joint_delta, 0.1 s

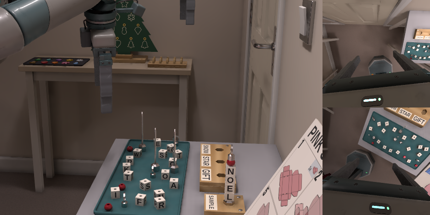R joints 52 75 -36 123 -79 101 -142, 440 -401 184, -1 21 -98, 14 -97 -21, 128. L joints 109 7 -94 63 107 -97 57, 691 -4 314, 0 0 -100, 0 -100 0, 128. Torso joints 651. Camera 485 -1440 468, 8 95 -29, 100 -9 0

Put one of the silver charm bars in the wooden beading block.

R583442422475481522489500
